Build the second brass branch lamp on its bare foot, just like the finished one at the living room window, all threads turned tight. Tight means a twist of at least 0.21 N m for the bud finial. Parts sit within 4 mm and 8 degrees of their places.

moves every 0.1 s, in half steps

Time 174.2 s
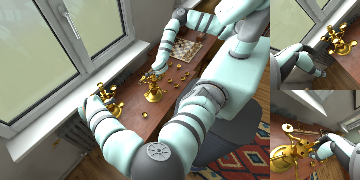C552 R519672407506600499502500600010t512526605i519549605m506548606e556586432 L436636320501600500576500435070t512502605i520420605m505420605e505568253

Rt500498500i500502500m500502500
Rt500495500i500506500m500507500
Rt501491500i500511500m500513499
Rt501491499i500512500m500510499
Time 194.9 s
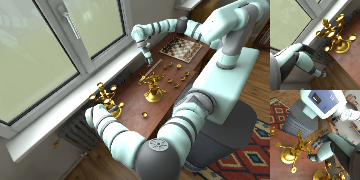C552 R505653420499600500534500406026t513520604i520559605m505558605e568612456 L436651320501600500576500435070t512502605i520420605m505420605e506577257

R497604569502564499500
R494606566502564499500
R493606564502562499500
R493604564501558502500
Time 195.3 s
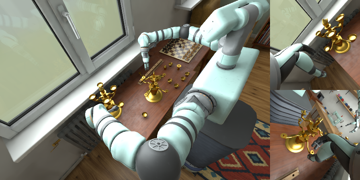C552 R503676435501600501487501401026t513520604i520559605m505558605e578628462 L436651320501600500576500435070t512502605i520420605m505420605e506577257

R490604564501558502500
R487604563503556501500
R486600557502554499500
R488588547502546499500
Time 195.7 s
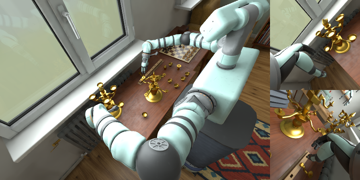C552 R499699449502600500447501415026t513520604i520559605m505558605e582641461 L436651320501600500576500435070t512502605i520420605m505420605e506577257

R489572539503538501500
R491550527502528504500
R497530515502516504500
R501514506503508501500
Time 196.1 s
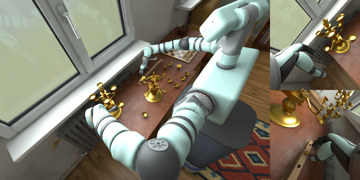C552 R496711456502600499430501429026t513520604i520559605m505558605e581647458 L436651320501600500576500435070t512502605i520420605m505420605e506577257

hold
hold
hold
hold
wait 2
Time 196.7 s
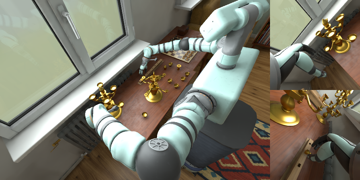C552 R496712457502600500429502430026t513520604i520559605m505558605e581648458 L436651320501600500576500435070t512502605i520420605m505420605e506577257

R504496495
hold
hold
hold
R507514496
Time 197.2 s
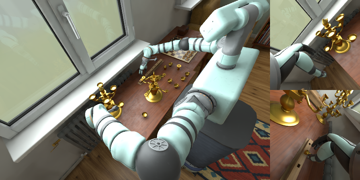C552 R496712457502600500429502430026t513520604i520559605m505558605e580647457 L436651320501600500576500435070t512502605i520420605m505420605e506577257

R504528495499502503500
R505530497
R507524496
R509512495500500500500
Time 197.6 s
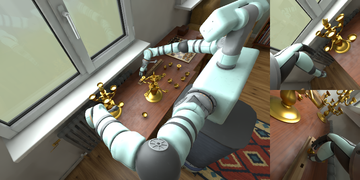C552 R495718457501600500428501430026t513520604i520559605m505558605e579651454 L436651320501600500576500435070t512502605i520420605m505420605e506577257

hold
hold
Rt500502500i500498500m500497500
Rt500505500i500496500m500495500
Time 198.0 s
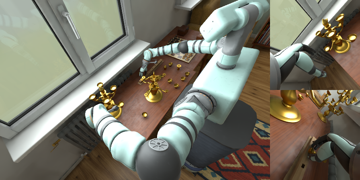C552 R496719456501600500428501430024t513521604i520558605m505557605e578651454 L436651320501600500576500435070t512502605i520420605m505420605e506577257

Rm500495500
Rt500504500i500496500m500495500
Rt500504500i500496500m500495500
Rt500504500i500496500m500495500
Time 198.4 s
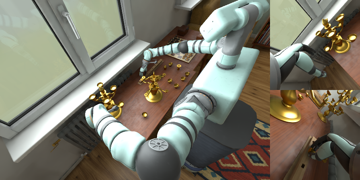C552 R495719456501600500428501430013t513526605i520553605m505550606e578651454 L436651320501600500576500435070t512502605i520420605m505420605e506577257

Rt500502500i500496500m500494500
Rt500499500i500496500m500494500
Ri500496500m500499499
Ri500495500
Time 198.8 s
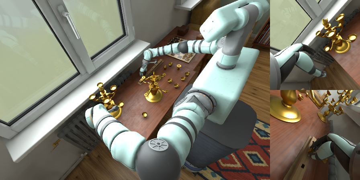C552 R495719456501600500428501430011t513525605i520548605m506548606e578651454 L436651320501600500576500435070t512502605i520420605m505420605e506577257

Ri500495500
Rt500506499i499499500m500496499
Rt501514496i498496498m499493498
Rt502521493i497492496m499490496
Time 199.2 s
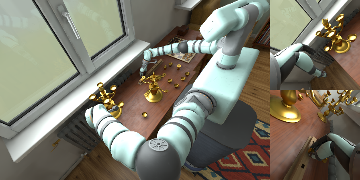C552 R495719456501600500428501430008t513527604i520547606m505547606e578651454 L436651320501600500576500435070t512502605i520420605m505420605e506577257

Rt502521492i498490495m499490494
Rm499489494
R507494496
R507484496m499489495
